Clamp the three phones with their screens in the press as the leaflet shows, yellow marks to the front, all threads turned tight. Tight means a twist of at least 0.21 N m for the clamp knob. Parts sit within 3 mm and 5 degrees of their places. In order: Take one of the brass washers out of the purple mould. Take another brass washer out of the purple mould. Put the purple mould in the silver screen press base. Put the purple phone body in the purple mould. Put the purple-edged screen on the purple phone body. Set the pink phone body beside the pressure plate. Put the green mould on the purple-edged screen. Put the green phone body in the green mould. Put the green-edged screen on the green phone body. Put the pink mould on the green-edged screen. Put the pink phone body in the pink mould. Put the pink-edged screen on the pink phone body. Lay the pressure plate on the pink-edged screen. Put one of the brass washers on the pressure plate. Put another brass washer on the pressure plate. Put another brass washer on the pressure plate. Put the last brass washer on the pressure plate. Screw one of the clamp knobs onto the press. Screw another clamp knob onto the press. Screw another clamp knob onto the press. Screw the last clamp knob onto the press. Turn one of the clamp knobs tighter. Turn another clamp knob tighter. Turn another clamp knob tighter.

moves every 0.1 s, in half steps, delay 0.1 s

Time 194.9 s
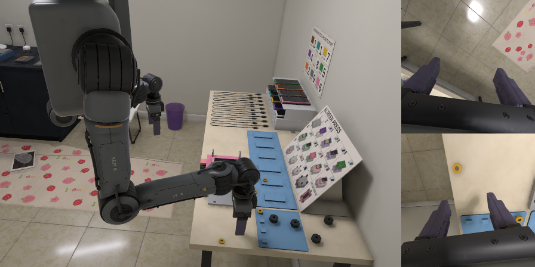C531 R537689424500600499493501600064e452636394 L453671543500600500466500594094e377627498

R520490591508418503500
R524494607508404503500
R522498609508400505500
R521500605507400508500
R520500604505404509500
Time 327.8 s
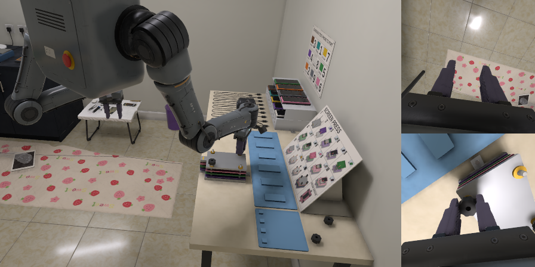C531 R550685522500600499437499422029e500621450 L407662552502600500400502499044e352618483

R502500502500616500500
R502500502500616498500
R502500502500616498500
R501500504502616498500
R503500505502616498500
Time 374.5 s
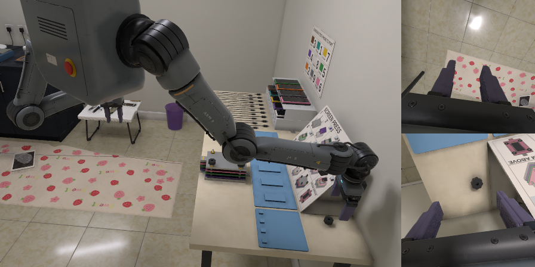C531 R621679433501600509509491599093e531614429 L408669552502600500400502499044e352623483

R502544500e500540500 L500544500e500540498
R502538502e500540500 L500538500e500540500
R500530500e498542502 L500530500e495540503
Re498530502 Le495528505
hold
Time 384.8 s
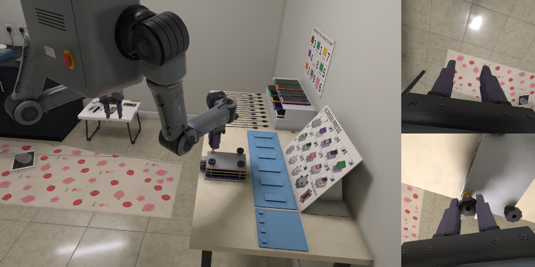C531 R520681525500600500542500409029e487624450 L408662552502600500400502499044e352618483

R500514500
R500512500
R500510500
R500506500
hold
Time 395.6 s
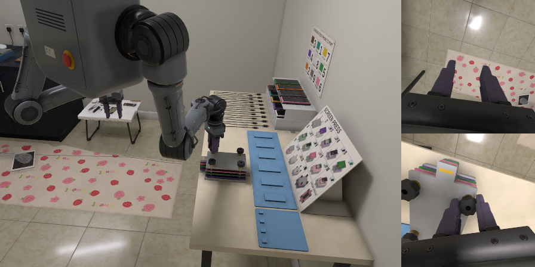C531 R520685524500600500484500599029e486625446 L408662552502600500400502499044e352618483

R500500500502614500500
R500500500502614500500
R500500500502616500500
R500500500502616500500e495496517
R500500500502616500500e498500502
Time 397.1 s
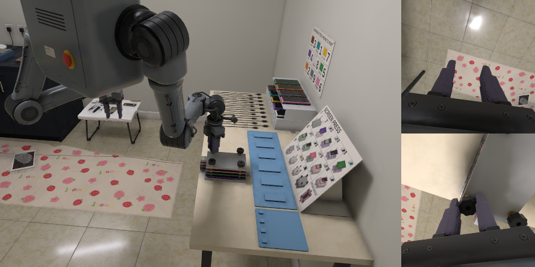C531 R520685525500600500545500411029e484622455 L408662552502600500400502499044e352618483

hold
R500500500500500500511
hold
hold
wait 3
R500500500500474500500
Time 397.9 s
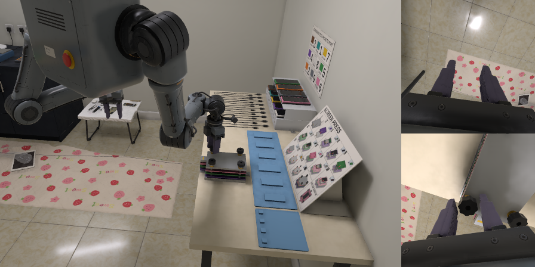C531 R520685525500600500545500411040e484622455 L408662552502600500400502499044e352618483

R500500500500428500500
R500500498500394500500
R500500498500384500500
R500500500502384500500
R500500500502386500500
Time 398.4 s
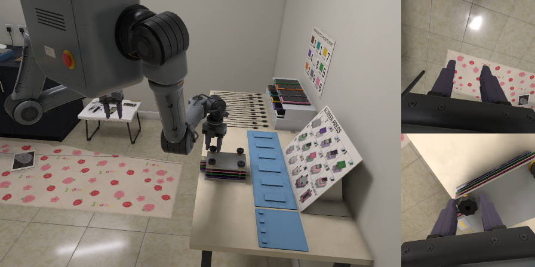C531 R520685525500600500598500482040e485624448 L408662552502600500400502499044e352618483

R500500500500386500500
R500500500500386500500
R500500500500386500500
R500500500500384500500
R500500500500384500500
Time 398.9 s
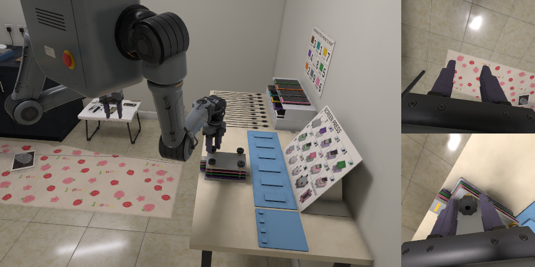C531 R520685524501600500560500580040e485626443 L408662552502600500400502499044e352618483

R500500500500386502500
R500500500500386502500
R500500500502386500500
R500500500500384500500
R500500500500384500500
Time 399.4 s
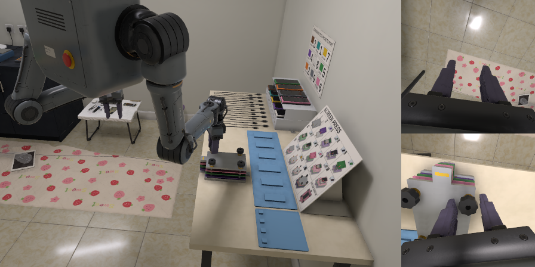C531 R520685524501600500456500590040e484626441 L408662552502600500400502499044e352618483

R500500502500386500500
R498500500500386500500
R500500500500384500500
R500500500498384500500e513494522
R500500500498386500500
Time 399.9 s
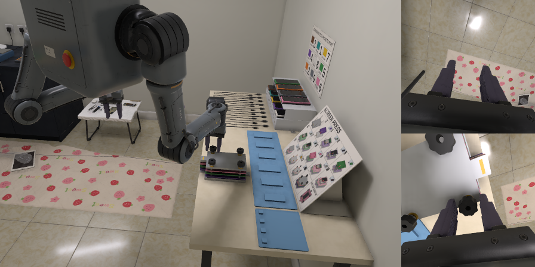C531 R520685524501600500400501501040e486625444 L407662552502600500400502499044e352618483

R502498502500386502500
R500500500500386502500
R500500500500384500500
R502500500498386500500
R500500500498386500500e512494512
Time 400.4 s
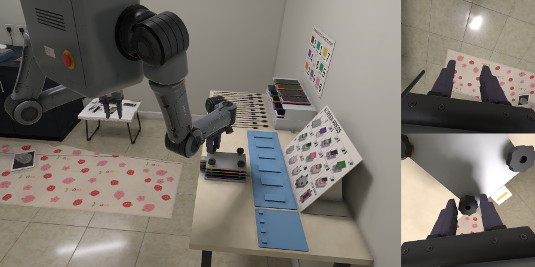C531 R520685524500600500454500411040e492623449 L408662552502600500400502499044e352618483

R500500500500384500500e500500500
R498502498500384500500e498500500
R500500500500384500500e500500500
R500498502500384500500e498500500
R498500500500384500500e498500500
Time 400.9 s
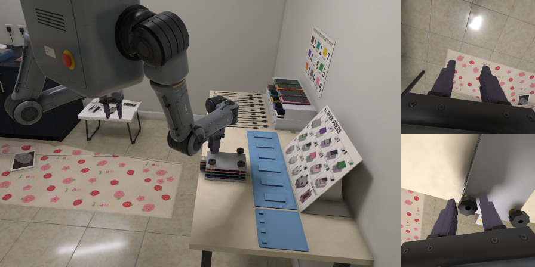C531 R520685525500600500558500419040e492623450 L408662552502600500400502499044e352618483

R500500498500386500500e500500500
R502500500500412500500e500500500
R500500502500458500500
R498500500500488500500
hold
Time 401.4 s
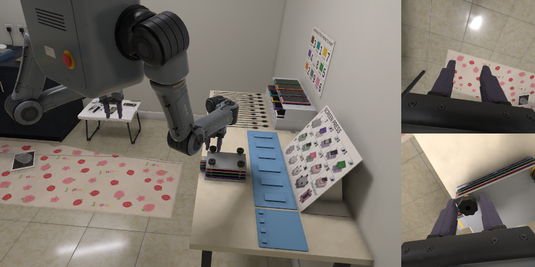C531 R520685525500600500595500469040e492623450 L408662552502600500400502499044e352618483

hold
R500500500500502500482
hold
hold
hold
hold
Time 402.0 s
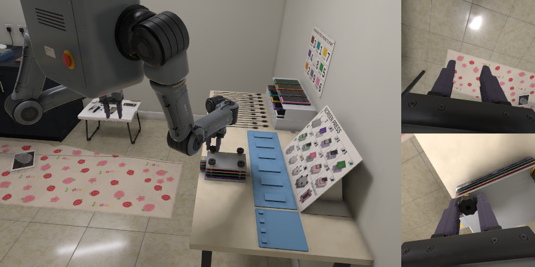C531 R520685524500600500595500468029e492623450 L408662552502600500400502499044e352618483

hold
R500500500500526500500
R500500500500572500504
R500500500500606500500
R500500500500616500500
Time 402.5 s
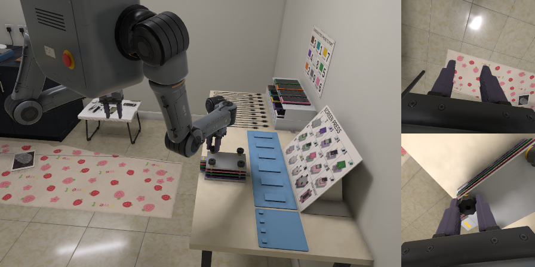C531 R520685524500600500570500429029e489624447 L408662552502600500400502499044e352618483

R500500500500616500500
R500500500500616500500
R500500500500618500500
R500500500500618500500
R500500500502616500500
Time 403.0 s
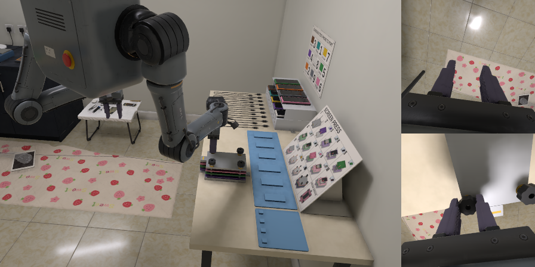C531 R520685525500600500468500405029e485626443 L408662552502600500400502499044e352618483

R500500500502616500500
R500500500500616500500
R500500500500616500500
R500500500502616500500
R500500500502616500500
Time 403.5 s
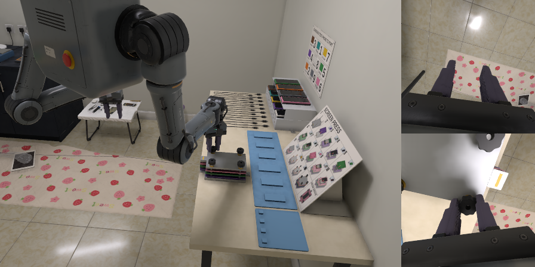C531 R520685525500600500401500487029e484626441 L408662552502600500400502499044e352618483

R500500500500614500500
R500500500500614500500
R500500500500616500500
R500500500500616500500
R500500500502614500500
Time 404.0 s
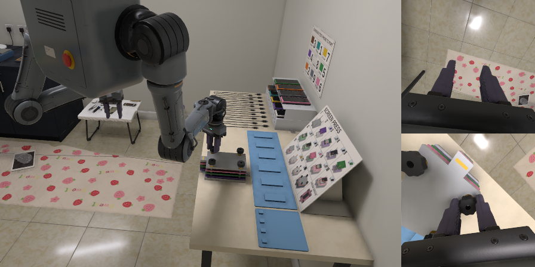C531 R520685525500600500443500582029e485626443 L408662552502600500400502499044e352618483

R500500500502614500500e500494524
R500500500500616500500
R500500500500616500500
R500500500502616500500
R500500500502616500500
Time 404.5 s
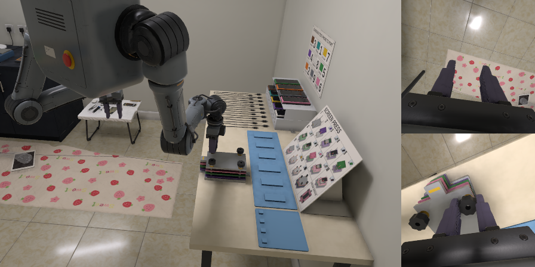C531 R520685524500600500548500587029e485624451 L408662552502600500400502499044e352618483

R500500500502614500500e493496517
R500500500502614500500e496500501
R500500500500614500500e496500497
R500500500500616500500e498500498
R500500500500616500500e498502500
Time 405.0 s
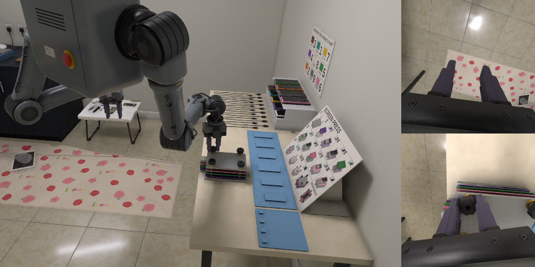C531 R520685524500600500600500497029e485623453 L408662552502600500400502499044e352618483

R500500500500616500500e500502500
R500500500500616500500e498500502
R500500500500616500500e496498510
R500500500500590500500
R500500500500544500500
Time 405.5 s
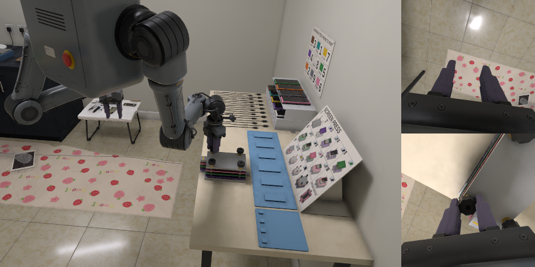C531 R520685524500600500549500413029e484622455 L408662552502600500400502499044e352618483

hold
hold
R500500500500498500511
hold
hold
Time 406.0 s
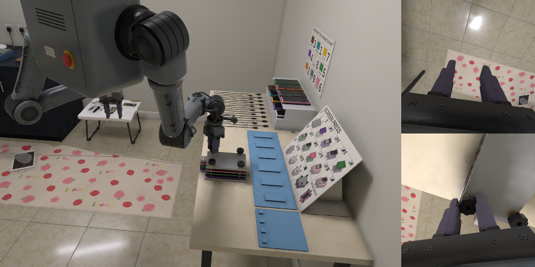C531 R520685524500600500545500411029e484622456 L408662552502600500400502499044e352618483

hold
hold
hold
R500500500500492500500
R500500500500452500500
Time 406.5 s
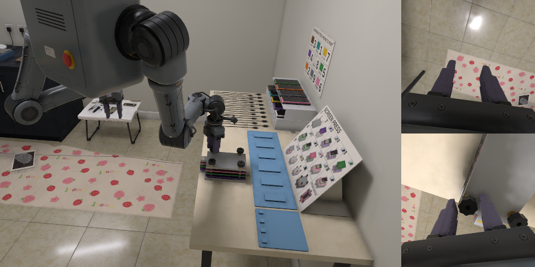C531 R520685525500600500547500412040e484622455 L408662552502600500400502499044e352618483

R500500500500408500500
R500502498500388500500
R500500500500386500500
R500500500502384500500
R500500500502384500500
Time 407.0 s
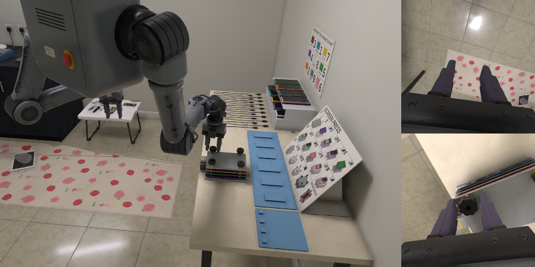C531 R520685525500600500600500493040e485624447 L408662552502600500400502499044e352618483

R500500498500386500500
R500500500500386500500
R502500502500386500500
R500500500500386500500
R500500500500384500500
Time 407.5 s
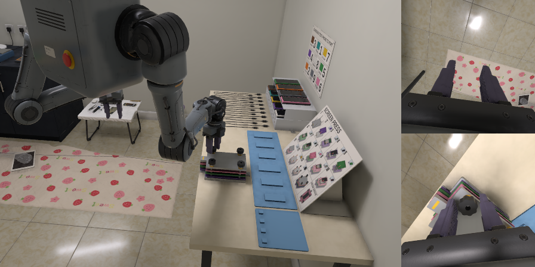C531 R520685525501600500552500586040e485626442 L408662552502600500400502499044e352618483

R500500500500384502500
R500500500500386502500
R500500500500386500500
R500500500500386500500
R500500500500384500500
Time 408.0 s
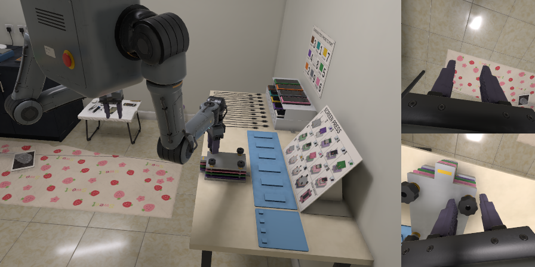C531 R520685524501600500447501585040e485626441 L408662552502600500400502499044e352618483

R500500500500384502500
R500500500500386502500
R500500502500386500500e511496518
R500500502500384500500
R502498500500384500500
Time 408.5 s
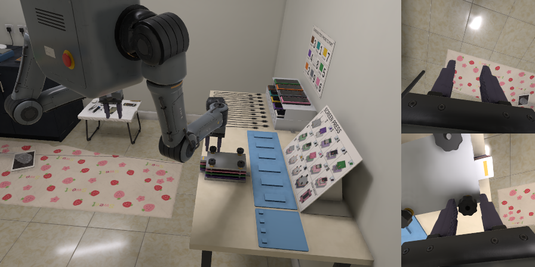C531 R520686525500600500400500491040e487625444 L408662552502600500400502499044e352618483

R500500500500384500500
R500500500498386500500
R500500500498386500500
R500500500500386500500e519492517
R500500498500384502500e507496507
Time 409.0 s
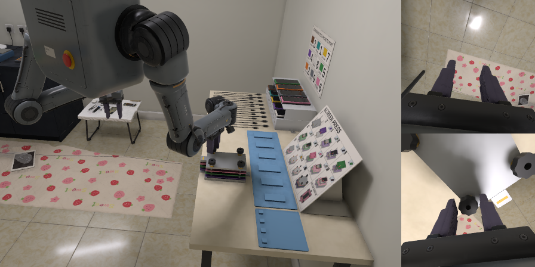C531 R520685525501600500464501407040e493623449 L408662552502600500400502499044e352618483

R500500498498384500500e500498502
R498500502500386500500e498500500
R500500502500384500500e500500500
R500500500500384500500e498500500
R500500500500384500500e500500500
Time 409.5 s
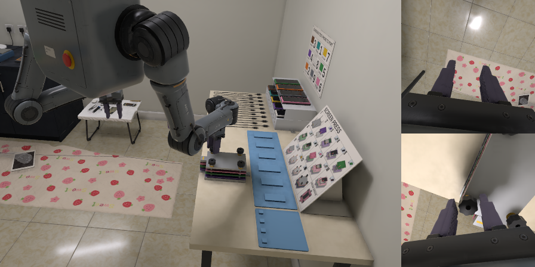C531 R520685525500600500567500426040e493623449 L408662552502600500400502499044e352618483

R500500500500392500500e500500500
R500500500500434500500
R500500500500478500500
hold
R500500500500500500500
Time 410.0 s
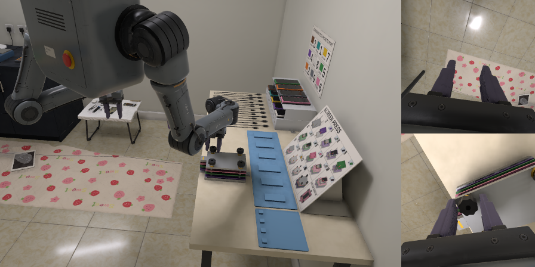C531 R520685525500600500595500469040e493623450 L408662552502600500400502499044e352618483

R500500500500500500482
hold
hold
hold
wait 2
R500500500500508500500
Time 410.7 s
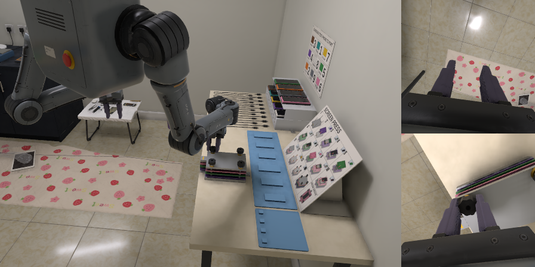C531 R520685525500600500595500469029e493623450 L408662552502600500400502499044e352618483

R500500500500550500504
R500500500500592500500
R500500500500612500500
R500500500500616500500
R500500500500616500500
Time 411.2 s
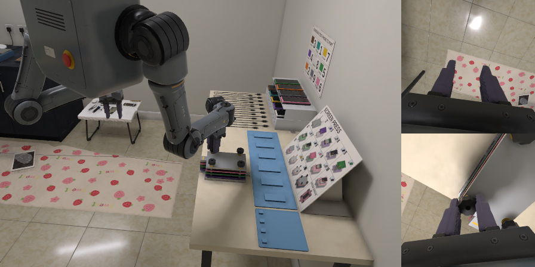C531 R520685525500600500544500410029e488625446 L407662552502600500400502499044e352618483

R500500500500616500500
R500500500500616500500
R500500500502614500500
R500500500502614500500
R500500500500616500500
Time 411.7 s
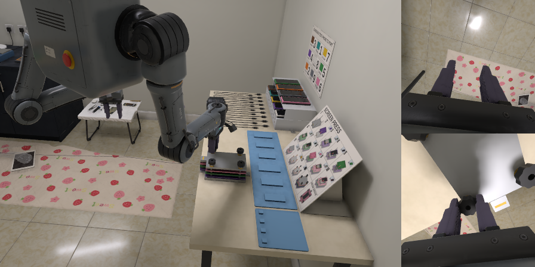C531 R520686525500600500439500420029e485626442 L408662552502600500400502499044e352618483

R500500500500614500500
R500500500502614500500
R500500500502614500500
R500500500500614500500
R500500500500616500500
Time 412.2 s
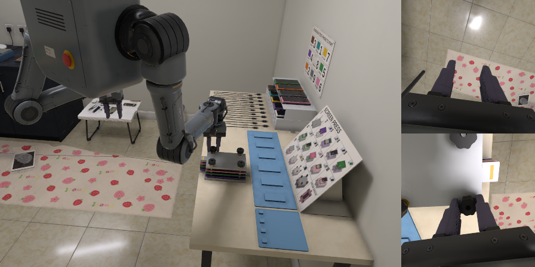C531 R520686525500600500402500517029e484626441 L408662552502600500400502499044e352618483

R500500500500616500500
R500500500500614500500
R500500500500614500500
R500500500500614500500e502494525
R500500500500612500500
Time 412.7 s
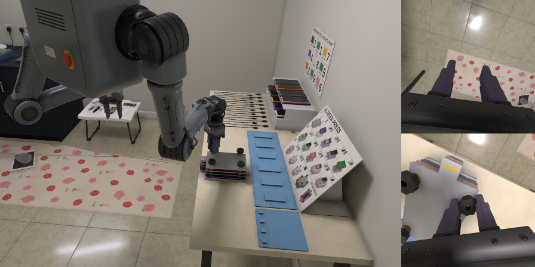C531 R520686525500600500471500596029e485625445 L407662552502600500400502499044e352618483

R500500500502592500500
R500500500502570500500
R500500500500560500500
R500500500500558500500
R500500500500558500500
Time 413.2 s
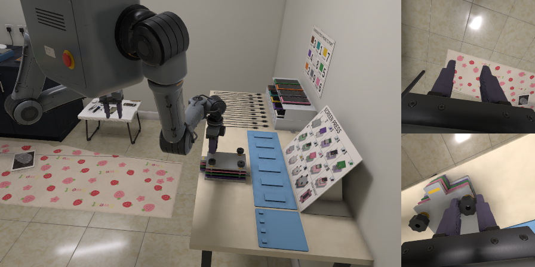C531 R520686525500600500540500592029e485624450 L408662552502600500400502499044e352618483

R500500500500556500500
R500500500500542500500
R500500500500526500500
R500500500500520500500
R500500500502520500500e498502498
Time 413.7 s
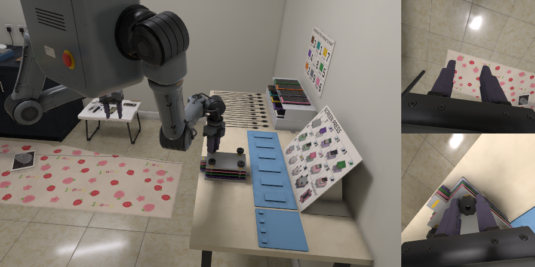C531 R520686525500600500569500572029e484623453 L408662552502600500400502499044e352618483

R500500500502520500500
R500500500500520500500
R500500500500520500500
R500500500500520500500e498500498
R500500500500520500500
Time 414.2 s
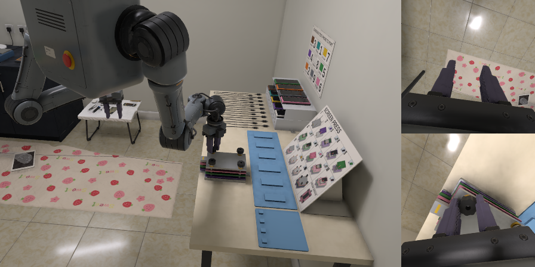C531 R520686525500600500581500558029e484623453 L408662552502600500400502499044e352618483

R500500500500520500500e501500496
R500500500500520500500
R500500500500522500500
R500500500500538500500e500500498
R500500500500550500500e501502494
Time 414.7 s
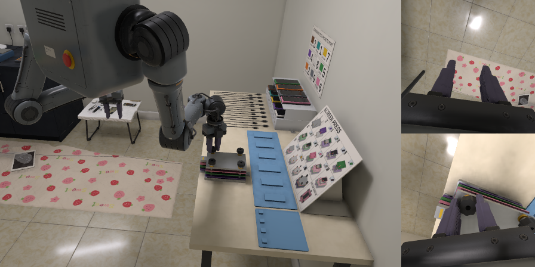C531 R520686525500600500593500537029e484623453 L408662552502600500400502499044e352618483

R500500500500540500500
R500500500500528500500
R500500500500522500500e500500500
R500500500500520500500
R500500500500520500500
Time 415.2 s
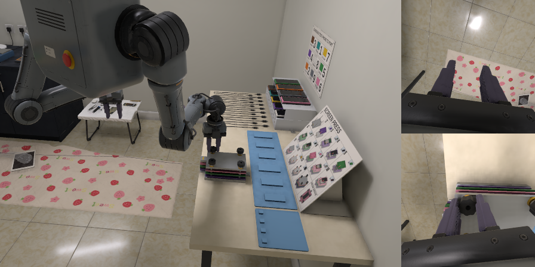C531 R520686525500600500599500510029e484623453 L408662552502600500400502499044e352618483

R500500500500524500500e500502498
R500500500500536500500
R500500500500548500500e501500496
R500500500500542500500
R500500500500528500500
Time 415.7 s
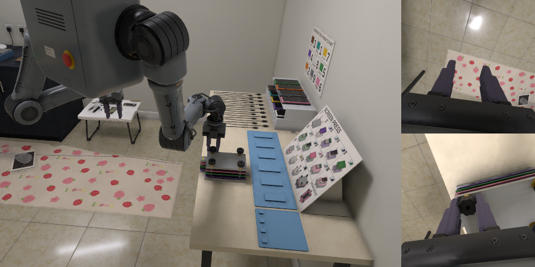C531 R520686525500600500597500477029e484623453 L408662552502600500400502499044e352618483

R500500500500522500500e500502500
R500500500500520500500
R500500500500520500500
R500500500500524500500e500500498
R500500500500538500500
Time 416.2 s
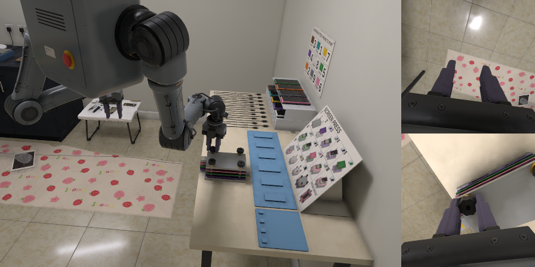C531 R520686525500600500591500458029e484623453 L408662552502600500400502499044e352618483

R500500500500548500500e500500498
R500500500500542500500
R500500500500528500500e500502498
R500500500500490500500e500500498
R500500500500482500500
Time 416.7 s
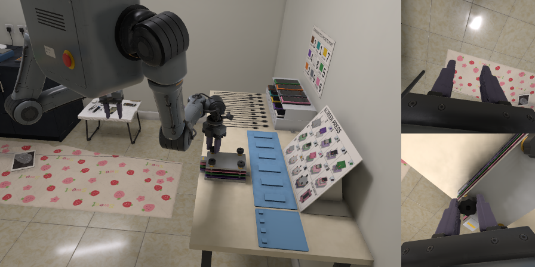C531 R520686525500600500579500439030e484623453 L408662552502600500400502499044e352618483

hold
hold
hold
R500500500500506500500
R500500500500514500500
R500500500500520500500
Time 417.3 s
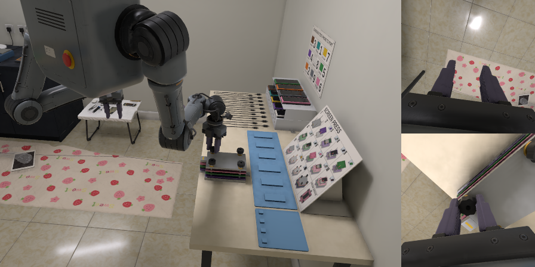C531 R520686525500600500579500438029e484623454 L408662552502600500400502499044e352618483

R500500500500522500500e502500502
R500500500500522500500
R500500500500520500490
R500500500500514500500e500500498
hold
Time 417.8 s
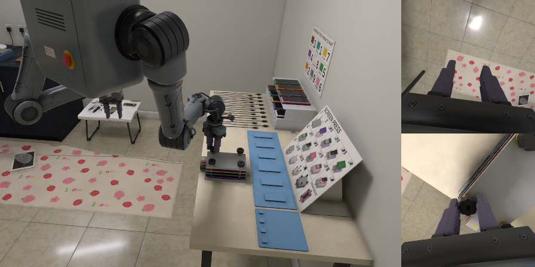C531 R520686525500600500568500427030e484623454 L408662552502600500400502499044e352618483

hold
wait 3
R500500500500502500511
hold
hold
hold
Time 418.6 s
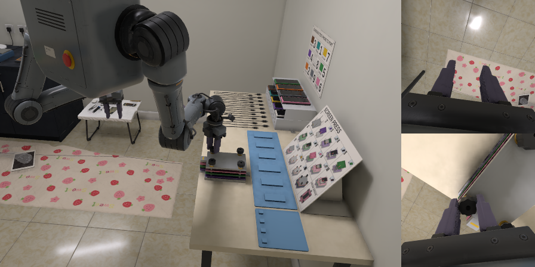C531 R520686525500600500568500426041e484623454 L408662552502600500400502499044e352618483

hold
hold
R500492500500494500500
R500476500500482500500
R502464500500472500500
R502460500500466500500
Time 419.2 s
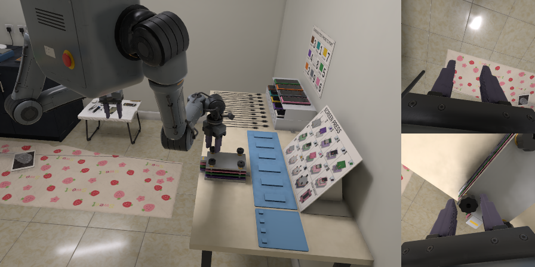C531 R520682525500600500574500432041e490623451 L407662552502600500400502499044e352618483

R500468500500470502500
R498486498
hold
R498500500500500500500
hold
